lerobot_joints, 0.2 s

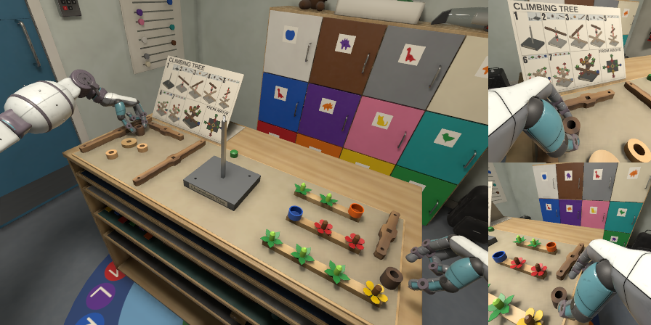R joints 102 84 -63 97 -69 52 -167, 731 -485 84, -3 53 -85, 100 4 -1, 30, tips 22 23 153, 22 93 155, 8 54 93. L joints 105 54 -48 50 104 -71 -11, 911 548 43, -7 -53 -85, -99 14 0, 18, tips 21 -30 153, 23 -82 154, 9 -54 86. Torso joints 271. Base. Camera 277 -255 572, 73 34 -59, 46 -88 7
{"right_j1.pos": 102.2, "right_j2.pos": 83.7, "right_j3.pos": -62.6, "right_j4.pos": 96.7, "right_j5.pos": -68.8, "right_j6.pos": 51.9, "right_j7.pos": -166.5, "right_grip.pos": 26, "right_thumb_x.pos": 21.7, "right_thumb_y.pos": 22.7, "right_thumb_z.pos": 152.9, "right_index_x.pos": 21.8, "right_index_y.pos": 93.0, "right_index_z.pos": 154.6, "right_middle_x.pos": 8.5, "right_middle_y.pos": 54.2, "right_middle_z.pos": 93.1, "left_j1.pos": 104.6, "left_j2.pos": 54.1, "left_j3.pos": -48.3, "left_j4.pos": 49.9, "left_j5.pos": 103.8, "left_j6.pos": -71.3, "left_j7.pos": -11.3, "left_grip.pos": 15, "left_thumb_x.pos": 21.1, "left_thumb_y.pos": -29.7, "left_thumb_z.pos": 152.7, "left_index_x.pos": 23.0, "left_index_y.pos": -81.5, "left_index_z.pos": 154.5, "left_middle_x.pos": 8.8, "left_middle_y.pos": -54.2, "left_middle_z.pos": 85.5, "t1.pos": 270.5, "forward.pos": 0.0, "left.pos": 0.0, "turn_left.pos": 0.0}

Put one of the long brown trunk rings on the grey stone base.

{"right_j1.pos": 102.2, "right_j2.pos": 83.7, "right_j3.pos": -62.6, "right_j4.pos": 96.7, "right_j5.pos": -68.7, "right_j6.pos": 51.9, "right_j7.pos": -166.6, "right_grip.pos": 26, "right_thumb_x.pos": 21.7, "right_thumb_y.pos": 22.6, "right_thumb_z.pos": 152.9, "right_index_x.pos": 21.5, "right_index_y.pos": 92.8, "right_index_z.pos": 154.4, "right_middle_x.pos": 8.4, "right_middle_y.pos": 54.2, "right_middle_z.pos": 93.8, "left_j1.pos": 105.4, "left_j2.pos": 54.2, "left_j3.pos": -48.2, "left_j4.pos": 50.2, "left_j5.pos": 103.4, "left_j6.pos": -72.0, "left_j7.pos": -10.6, "left_grip.pos": 2, "left_thumb_x.pos": 22.2, "left_thumb_y.pos": -39.2, "left_thumb_z.pos": 151.0, "left_index_x.pos": 24.7, "left_index_y.pos": -73.1, "left_index_z.pos": 152.2, "left_middle_x.pos": 8.8, "left_middle_y.pos": -54.4, "left_middle_z.pos": 82.8, "t1.pos": 270.5, "forward.pos": 0.1, "left.pos": -0.1, "turn_left.pos": 0.0}
